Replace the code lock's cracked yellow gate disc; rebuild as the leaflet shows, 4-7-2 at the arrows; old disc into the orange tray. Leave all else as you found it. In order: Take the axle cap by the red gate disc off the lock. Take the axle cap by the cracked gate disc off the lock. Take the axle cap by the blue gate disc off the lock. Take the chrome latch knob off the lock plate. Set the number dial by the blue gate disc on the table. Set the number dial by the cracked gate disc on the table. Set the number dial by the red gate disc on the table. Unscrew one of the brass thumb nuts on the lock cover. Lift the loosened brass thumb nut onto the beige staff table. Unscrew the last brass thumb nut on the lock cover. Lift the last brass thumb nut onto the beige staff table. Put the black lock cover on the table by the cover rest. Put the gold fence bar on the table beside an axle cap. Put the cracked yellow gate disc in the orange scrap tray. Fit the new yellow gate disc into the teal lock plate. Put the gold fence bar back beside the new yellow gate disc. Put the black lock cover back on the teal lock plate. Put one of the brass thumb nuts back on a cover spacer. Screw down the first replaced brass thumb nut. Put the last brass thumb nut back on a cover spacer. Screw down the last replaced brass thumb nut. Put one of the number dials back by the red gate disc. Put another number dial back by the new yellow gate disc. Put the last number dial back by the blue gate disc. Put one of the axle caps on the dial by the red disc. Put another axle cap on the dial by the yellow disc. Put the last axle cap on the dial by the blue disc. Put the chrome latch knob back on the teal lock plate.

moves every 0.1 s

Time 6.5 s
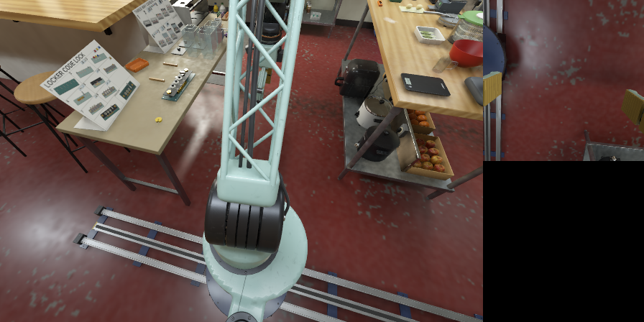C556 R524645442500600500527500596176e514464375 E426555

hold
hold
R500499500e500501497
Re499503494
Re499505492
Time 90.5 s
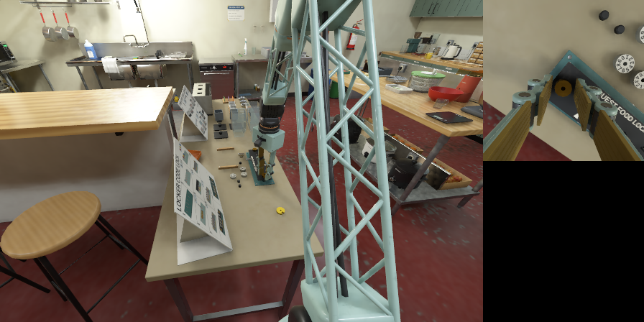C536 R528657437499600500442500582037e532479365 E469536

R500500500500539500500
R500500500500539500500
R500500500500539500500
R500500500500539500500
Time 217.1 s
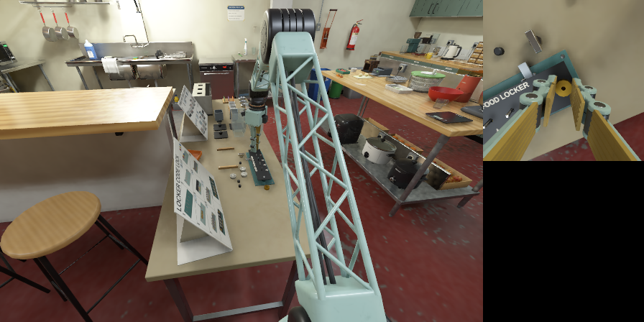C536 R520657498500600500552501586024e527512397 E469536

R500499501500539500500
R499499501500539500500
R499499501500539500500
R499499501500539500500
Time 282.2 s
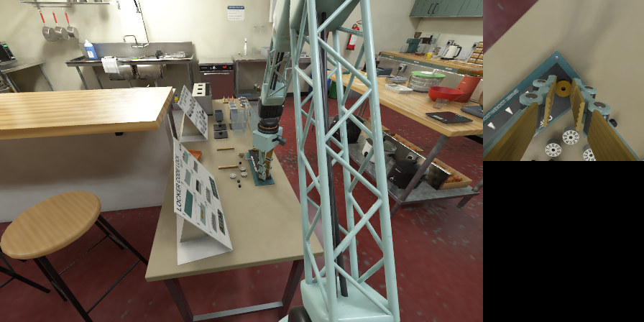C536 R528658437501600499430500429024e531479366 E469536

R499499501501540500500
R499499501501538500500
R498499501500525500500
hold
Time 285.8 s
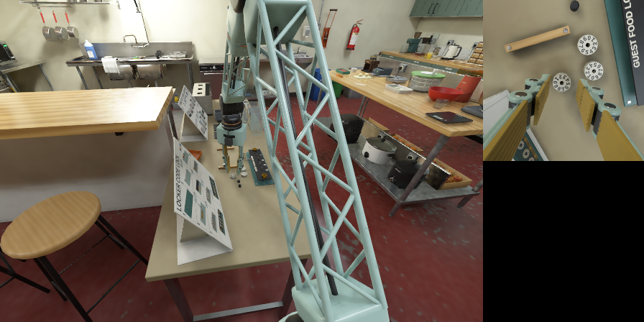C536 R489658446500600500598500479044e509485370 E469536

R498508500500464501500
R500505500501478501500
R501501500501493500500
R500499500500499500500
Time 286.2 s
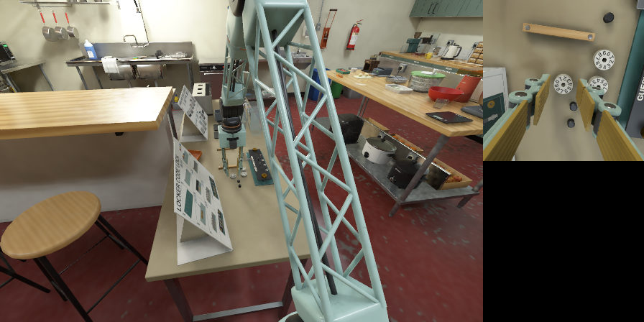C536 R489660446500600500599500514044e509486371 E469536

hold
hold
R500508500
R501515500
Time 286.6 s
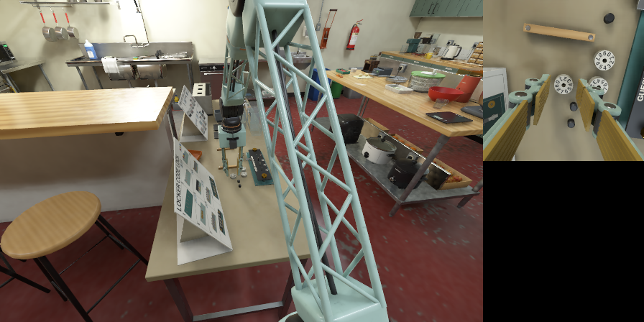C536 R488661446500600500599500514044e508487372 E469536

R501514500
R500506499
R500502499
R500501500
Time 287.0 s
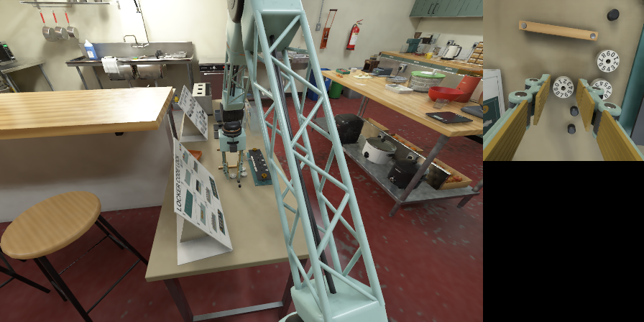C536 R489665446500600500599500514044e508489373 E469536

R500500500
R500500500500500500460
R500500500500500500460
R500500500500500500460
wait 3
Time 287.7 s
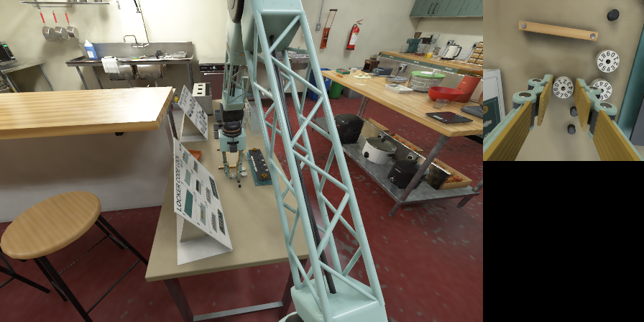C536 R489665446500600500599500514030e508489373 E469536

R500500500500500500464
hold
hold
hold
R500492500500501500500
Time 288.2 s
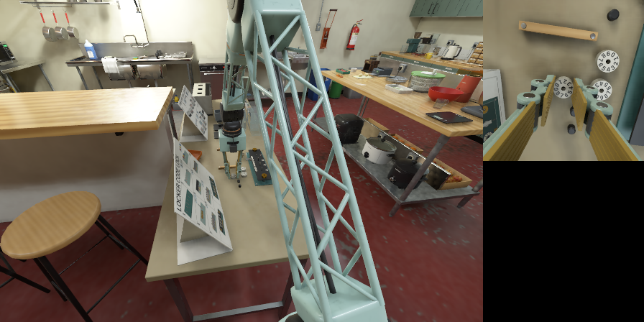C536 R489665445500600500599500514029e508489373 E469536

R501482500500502500500
R508472501500503500500
R516468503500505500500
R530473504499506500500
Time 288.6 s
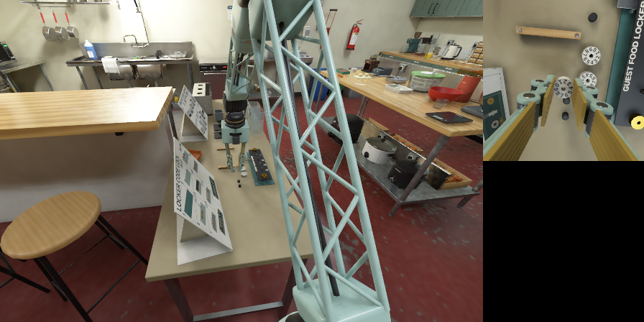C536 R494653446500600501600500508029e512483368 E469536

R542483505499506500500
R549494507499506500500
R550498507500506499500
R546501507500505498500
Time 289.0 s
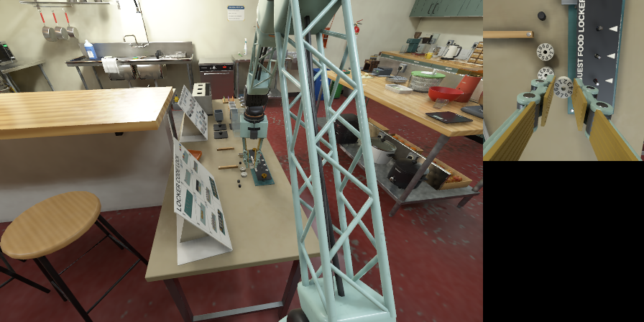C536 R515650449498600500600502499029e524481367 E469536

R540501505500506498500
R529502504500506498500
R519503503500505498500
R509503502
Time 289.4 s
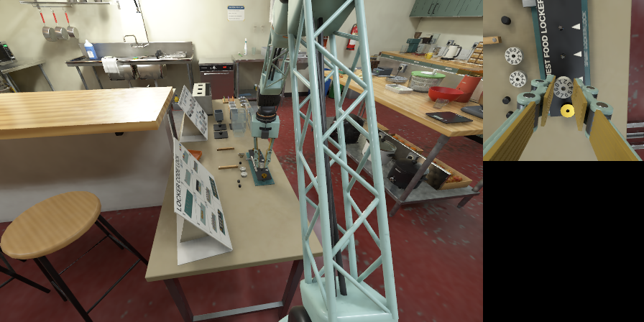C536 R526651450499600500600501491029e531481368 E469536

R503501500501501499500
hold
hold
R499502501
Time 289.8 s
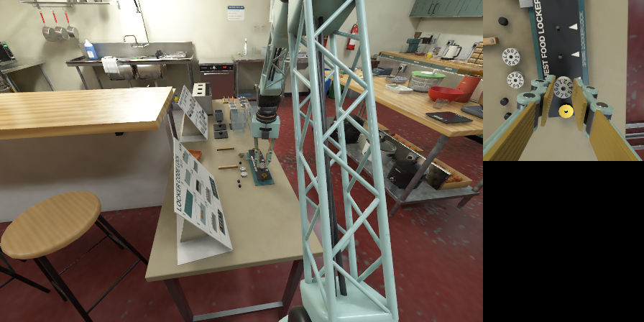C536 R526651450500600501600500490029e531481368 E469536

R499504501
R499507501
R500509500
R500511500
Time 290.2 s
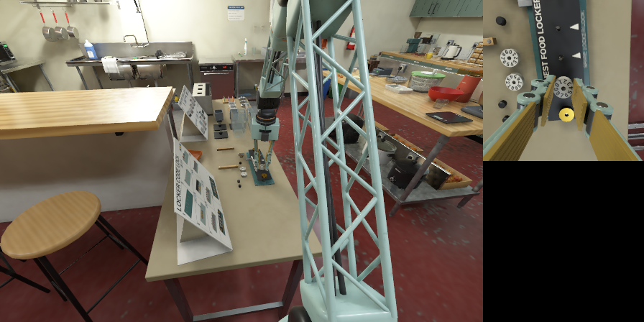C536 R526654451500600501600500490029e531483370 E469536

R500512500
R500510500
R500506500
R500502500
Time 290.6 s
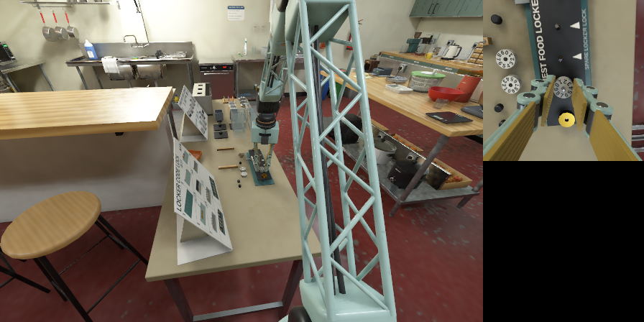C536 R526658451500600501600500490029e531485372 E469536

hold
hold
R500501500500500500515
hold
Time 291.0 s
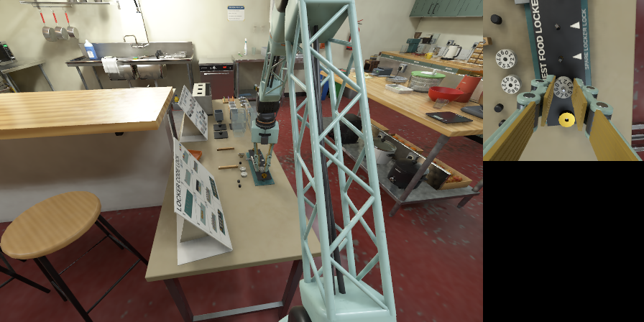C536 R526658451500600500600500490029e531485372 E469536

hold
hold
hold
hold
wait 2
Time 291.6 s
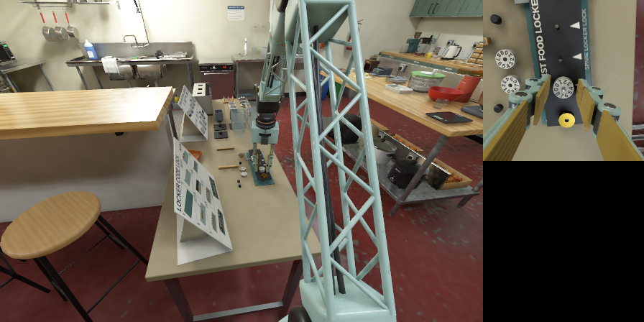C536 R526658451500600500600500490044e531485372 E469536

R500490500
R498480500500499500500
R488475499500496500500
R475481498499493500500
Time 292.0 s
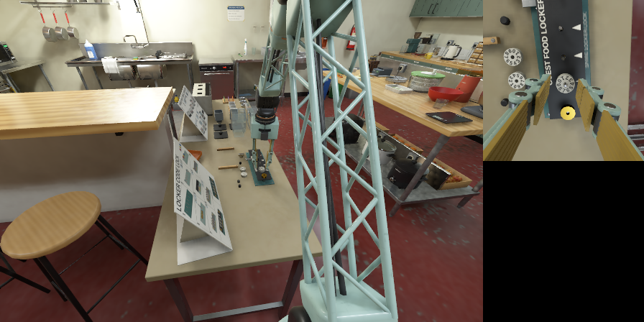C536 R524651451500600501600500493044e530481368 E469536

R461490497499491500500
R453500497500489500500
R459516497500489500500
R472527498500490500500
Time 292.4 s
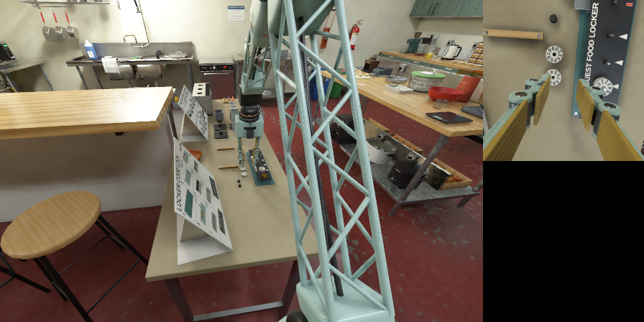C536 R506651449501600500600499508044e520482368 E469536

R487528500500494501500
R496521499
R501510500
hold
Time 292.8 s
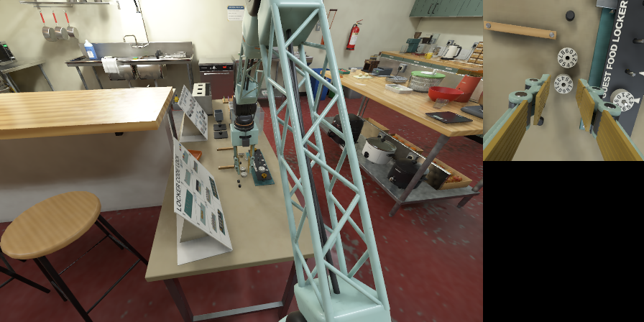C536 R503660449501600500599499514044e517486372 E469536

R500500500500500501500
hold
hold
R501508499
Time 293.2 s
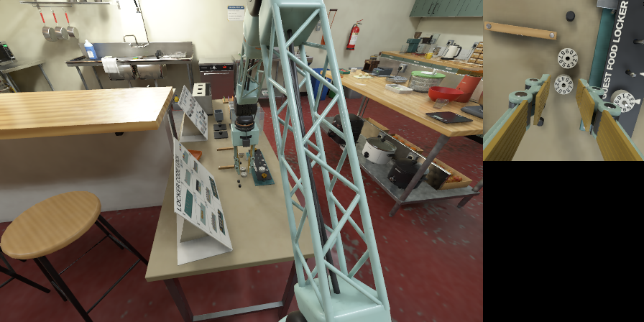C536 R503660449500600500599500514044e517486373 E469536

R501514499
R500514500
R500507500
hold
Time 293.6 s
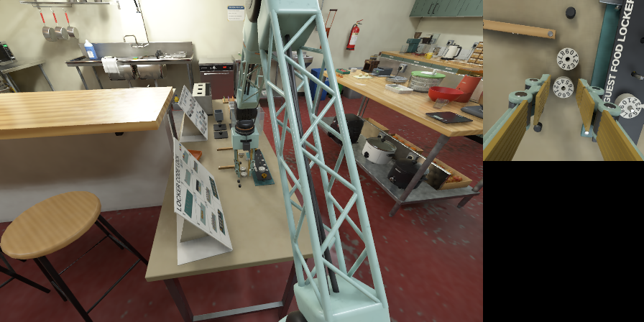C536 R503665449500600500599500514044e517489375 E469536

hold
R500500499500500500460
R500500500500500500460
R500500500500500500460
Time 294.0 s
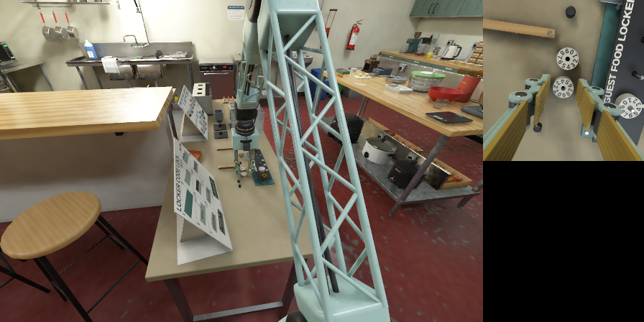C536 R503665449500600500599500514041e517489375 E469536

R500500500500500500460
hold
hold
hold
hold
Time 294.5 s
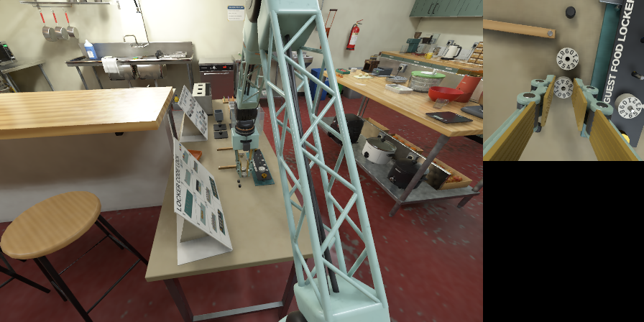C536 R503665449500600500599500514029e517489375 E469536

R500492500
R501482500500499500500
R504473502
R509471506500498500500
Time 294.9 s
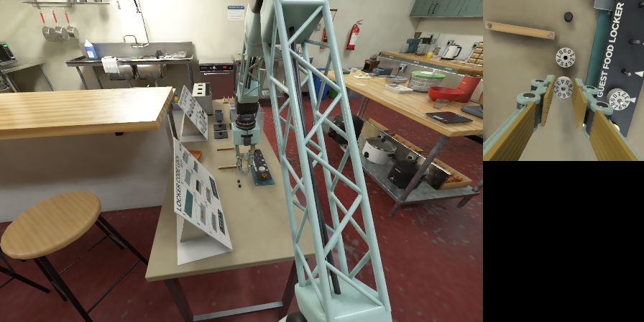C536 R504657449500600501599500515029e518485371 E469536

R521475513499497500500
R533481520499498500500
R538492523499498500500
R536499521500498500500
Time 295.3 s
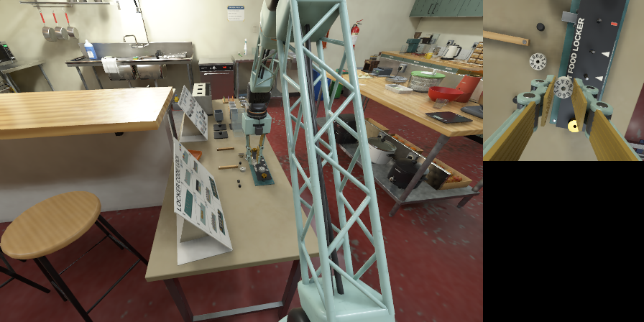C536 R518650458499600499598502519029e526484371 E469536

R528503517501498499500
R518503511501498498500
R509502505501498498500
hold
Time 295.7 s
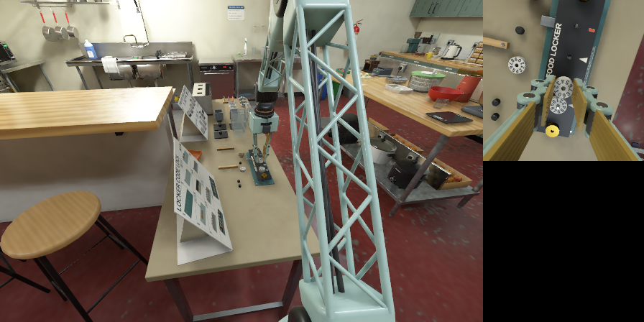C536 R525651462499600500598501522029e531487375 E469536

hold
hold
R499503500
R499505500
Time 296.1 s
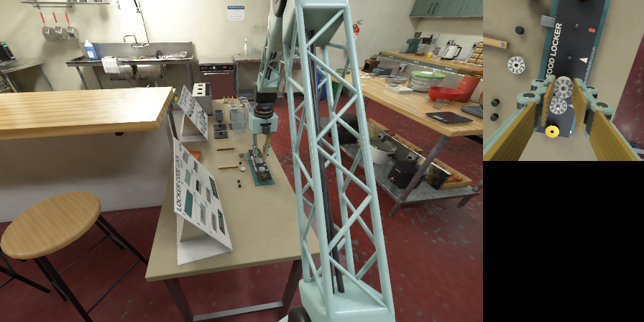C536 R525651462500600500598500522029e530487375 E469536

R500507500
R500508500
R500511500
R500513500
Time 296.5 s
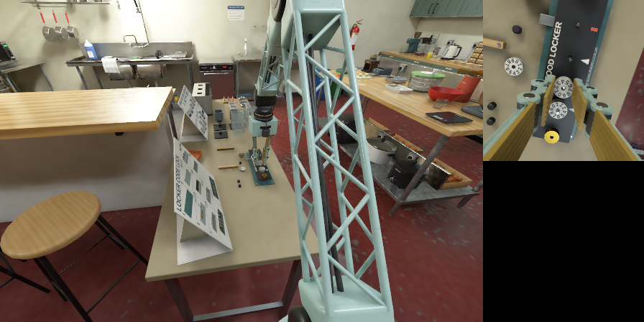C536 R525656462500600500598500522029e530489377 E469536

R500510500
R500506500
hold
R500501500
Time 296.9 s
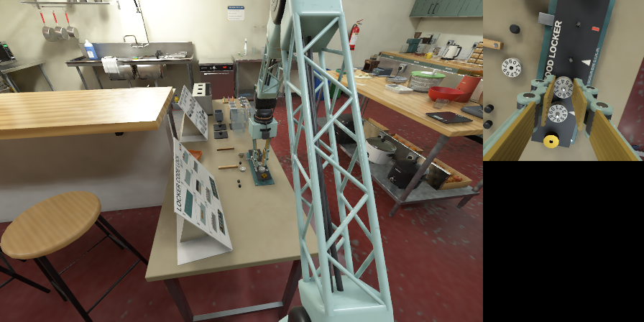C536 R525658462500600500598500522029e530490378 E469536

R500501500500500500500
hold
R500501500500500500515
hold
hold
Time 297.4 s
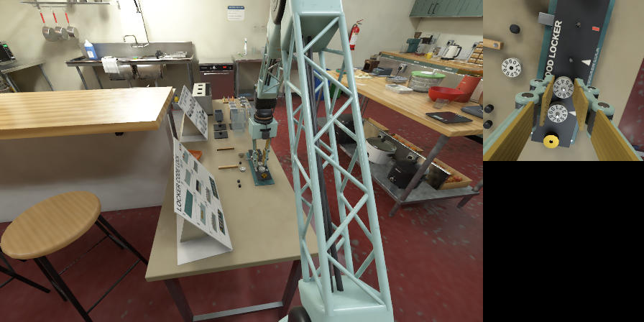C536 R525658462500600500598500522038e530490378 E469536

hold
hold
hold
R500492500
R499483500
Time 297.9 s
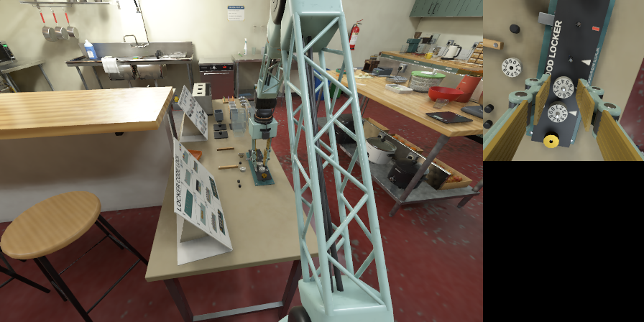C536 R525657461500600500598500522044e530489377 E469536

R492478499500501500500
R482480499500502500500
R466487498500502500500
R454498497499503500500
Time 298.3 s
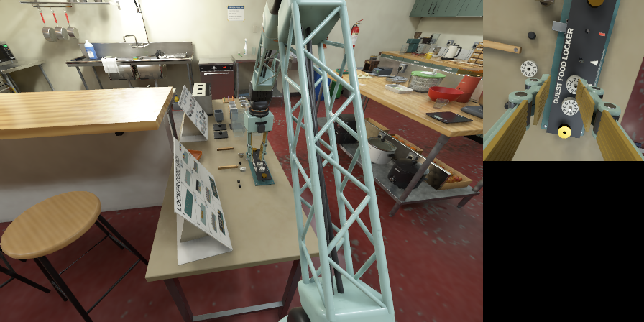C536 R516648461499600501598500520044e526485373 E469536

R455515497499503500500
R467526498500503500500
R482527499500503501500
R494521499500502501500
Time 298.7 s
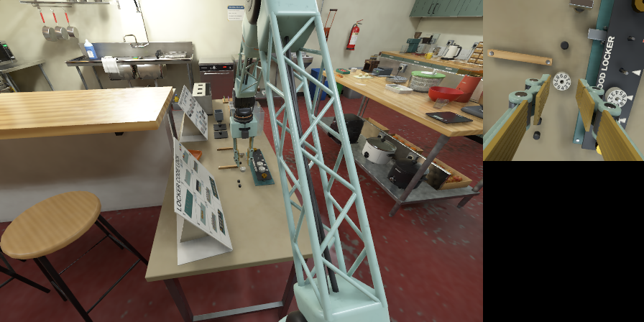C536 R502657460501600500599499515044e517490377 E469536

R500512500
hold
R500499500
hold
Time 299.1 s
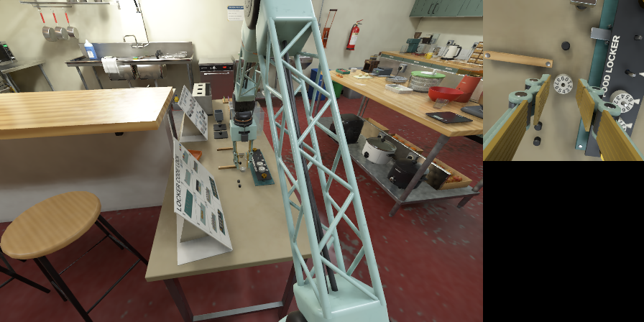C536 R501660460500600500599500514044e516492378 E469536

R500501499
R500507499
R500513500
R500513500
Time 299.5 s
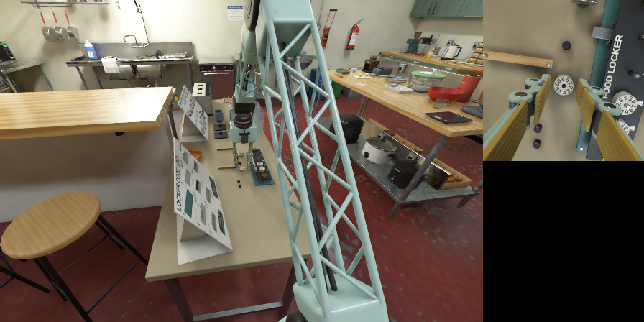C536 R501663460500600500599500514044e516493379 E469536

R500508500
hold
R500501500
R500500499500500500460
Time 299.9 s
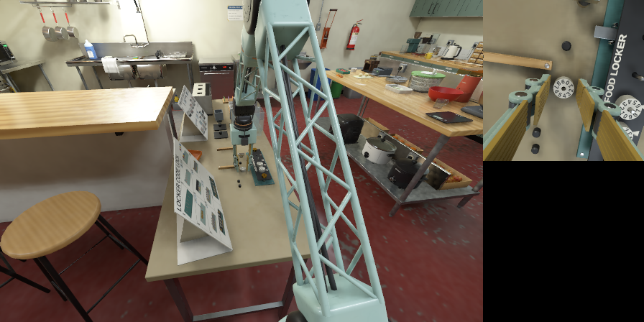C536 R501665460500600500599500514044e516495381 E469536

R500500500500500500460
R500500500500500500460
R500500500500500500468
hold
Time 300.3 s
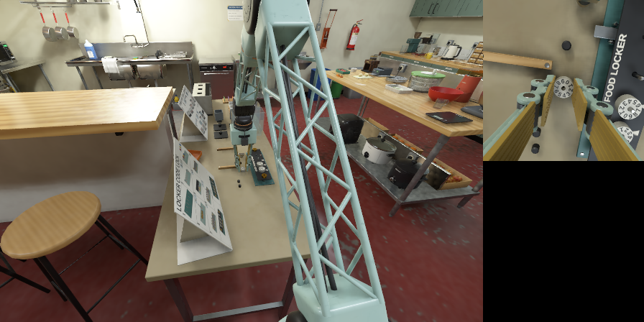C536 R501665460500600500599500514029e516494381 E469536

hold
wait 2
R500491500
R501482501
R504474502500499500500
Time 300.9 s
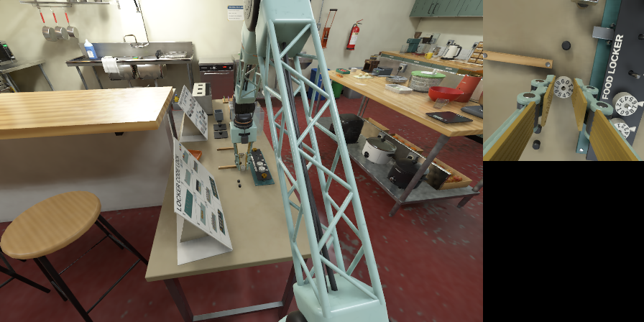C536 R502661460500600500599500514029e516492379 E469536

R509472506500498500500
R522474512500497500500
R534481519
R538491523499498500500
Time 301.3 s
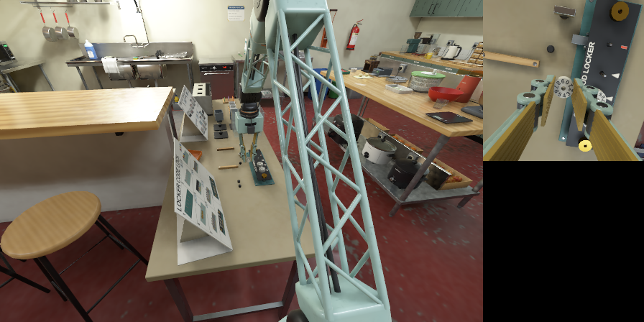C536 R510651465500600501598500518029e522489376 E469536

R535498521499498500500
R527503516500497499500
R519504511
R509502506502499499500
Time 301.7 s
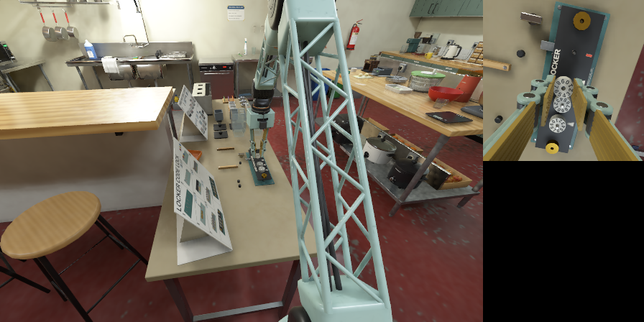C536 R522650472499600499598501521029e529493381 E469536

hold
R500500499
hold
hold
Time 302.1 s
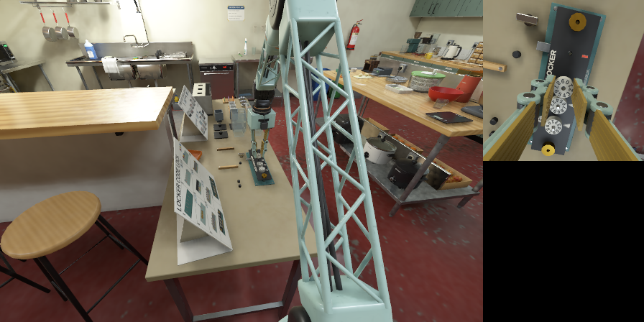C536 R523651472500600500598500521029e530492380 E469536

R500502500
R500504500
R500507501
R500509500
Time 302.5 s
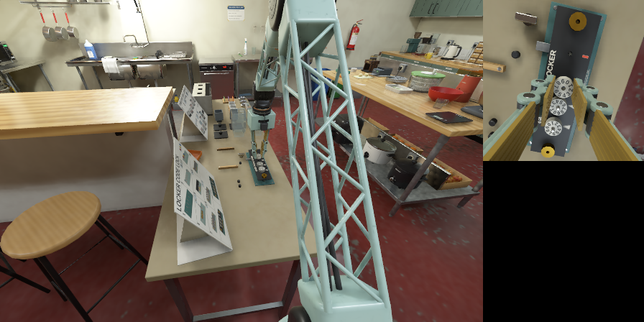C536 R523652473500600500598500521029e530493381 E469536

R500511500
R500512500
R500510500
R500506500
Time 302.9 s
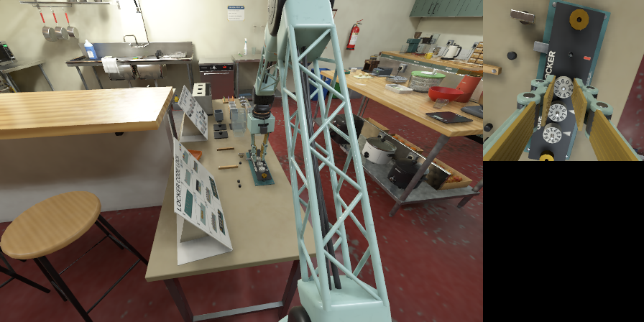C536 R523657473500600500598501521029e529496383 E469536

hold
R500501500
hold
hold
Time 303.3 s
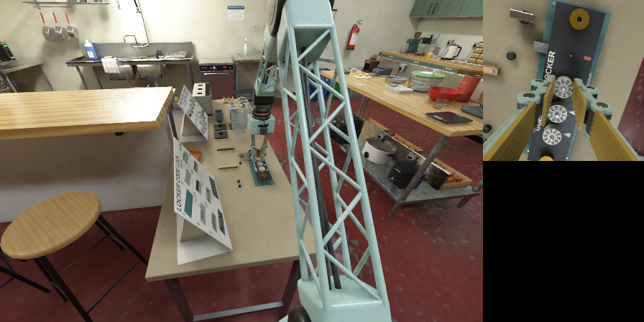C536 R523658473500600500598500521029e529496383 E469536

R500501500500499500515
hold
hold
hold
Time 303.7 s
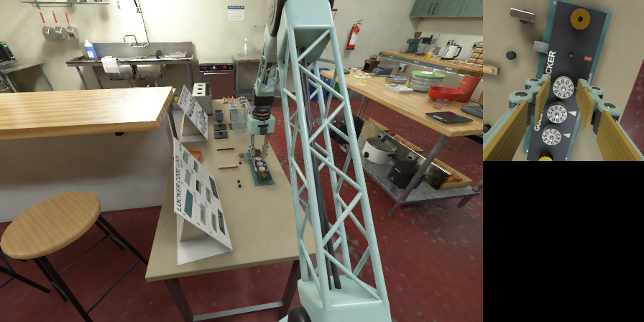C536 R523658473500600500597500522044e529496384 E469536

hold
hold
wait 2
R500491500
R500483500
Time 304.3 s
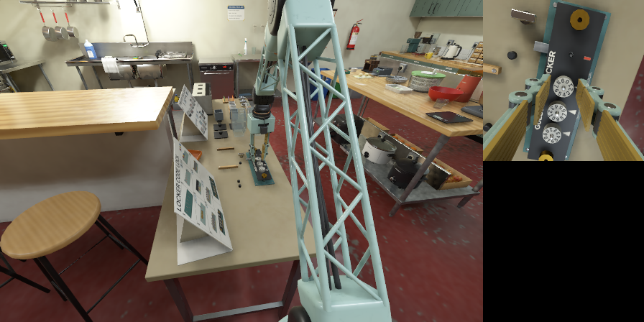C536 R523655473500600500597500522044e529495383 E469536

R500477500
R498480497500501500482
R490484482
R481488467499501500500
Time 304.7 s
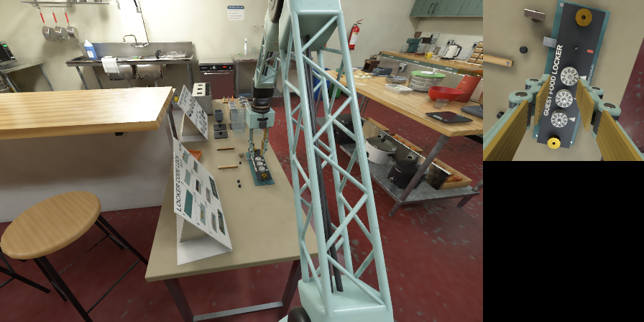C536 R520647467499600501598501521039e529489377 E469536

R476494457499502499500
R473498453499502500500
R472499452499502500500
R473500452498502500500
